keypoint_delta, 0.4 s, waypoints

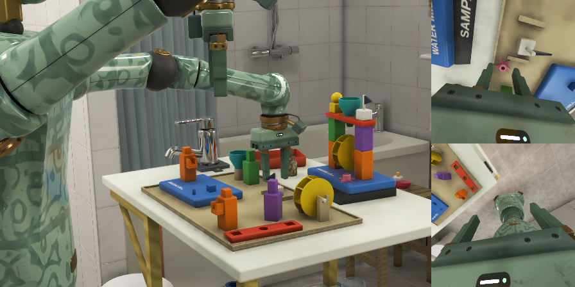R -2 146 1132, 0 100 0, 6 0 -100, 110. L 130 445 1654, 0 100 0, -89 0 -45, 41. Base. Camera 485, -1 21 98, 100 4 0

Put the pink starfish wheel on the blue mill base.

R500500500 L499516499502501501502500501 B500500500
